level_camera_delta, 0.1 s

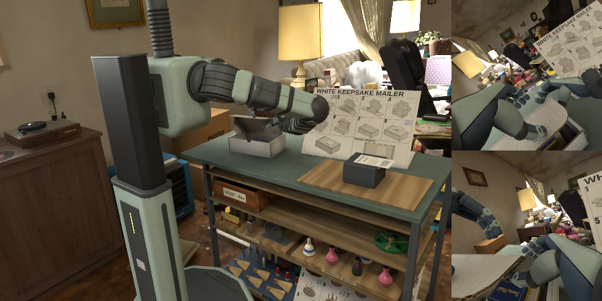R 161 428 1452, -70 36 61, 61 -14 78, 41, tips 12 12 105, 18 66 105, 3 65 106, -11 68 102. L 111 364 1432, 37 93 -8, -62 18 -76, 56, tips 12 -5 104, 18 -74 105, 4 -74 105, -11 -74 102. Base. Camera 1283, -3 35 94, 100 9 0

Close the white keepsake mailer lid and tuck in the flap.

R501503502506499498494t501501500i500495500m500494499r500499500 L500500500500500500501t500500500i500500500m500500500r500500500 B500500500
